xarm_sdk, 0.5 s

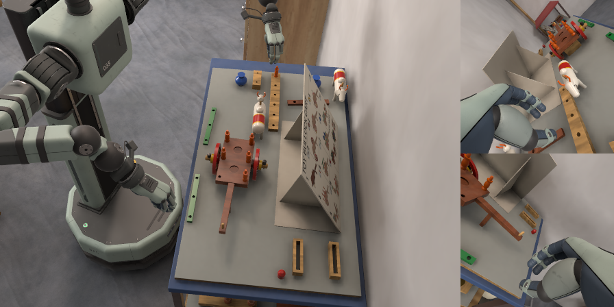R 469 -333 185, 8 0 -100, 99 8 8, 18, tips 13 24 105, 19 55 106, 5 54 106, -9 33 55. L 515 345 171, 11 -14 -98, -59 79 -18, 27, tips 12 -20 105, 20 -59 106, 5 -59 105, -8 -33 55. Base. Camera 859 -834 1171, -24 58 -78, 92 40 2
right.set_servo_cartesian([468.7, -332.8, 184.6, 175.1, 0.3, 94.9])
right.set_gripper_position(187)
right.move_thumb(12.6, 24.2, 104.7)
right.move_index(19.4, 54.8, 105.6)
right.move_middle(4.9, 54.2, 105.7)
right.move_ring(-8.5, 33.5, 55.4)
left.set_servo_cartesian([514.9, 345.4, 171.1, -169.7, 0.3, -143.2])
left.set_gripper_position(285)
left.move_thumb(12.1, -19.6, 105.0)
left.move_index(19.6, -59.3, 105.6)
left.move_middle(5.2, -59.1, 105.3)
left.move_ring(-8.1, -33.5, 55.3)
base.move(0.0, 0.0, 0.0)

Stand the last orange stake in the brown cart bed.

right.set_servo_cartesian([469.0, -332.4, 184.6, 175.1, 0.3, 94.8])
right.set_gripper_position(192)
right.move_thumb(12.8, 24.2, 104.7)
right.move_index(19.3, 54.9, 105.6)
right.move_middle(4.1, 53.4, 105.8)
right.move_ring(-8.6, 33.5, 55.5)
left.set_servo_cartesian([515.3, 421.6, 104.3, -168.4, 0.2, -139.3])
left.set_gripper_position(284)
left.move_thumb(12.3, -19.5, 105.0)
left.move_index(19.6, -59.4, 105.6)
left.move_middle(5.2, -58.9, 105.2)
left.move_ring(-8.2, -33.5, 54.9)
base.move(0.0, -0.1, 0.0)
